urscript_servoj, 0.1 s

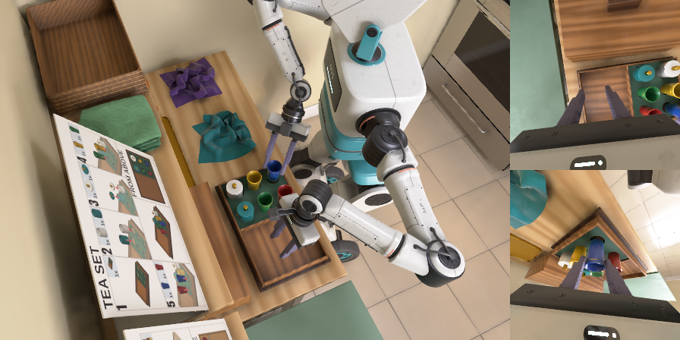R joints 117 -3 -122 129 35 -42 -77, 303 137 105, 30 57 -76, -89 47 0, 47. L joints 94 103 -84 139 -96 88 -125, 315 412 159, 24 9 -97, 34 -94 0, 50. Torso joints 288. Base. Camera 435 778 1230, -5 -49 -87, -100 6 3
servoj([2.0346, -0.0500, -2.1305, 2.2529, 0.6194, -0.7350, -1.3450]) # right
rq_move(162) # right
servoj([1.6355, 1.8000, -1.4732, 2.4182, -1.6731, 1.5372, -2.1777]) # left
rq_move(155) # left
set_torso([0.288])
set_base([0.000, 0.000, 0.0000])

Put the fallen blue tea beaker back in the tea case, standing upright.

servoj([2.0160, -0.0558, -2.1373, 2.2517, 0.6000, -0.7486, -1.3379]) # right
rq_move(186) # right
set_base([0.000, 0.000, 0.0001])
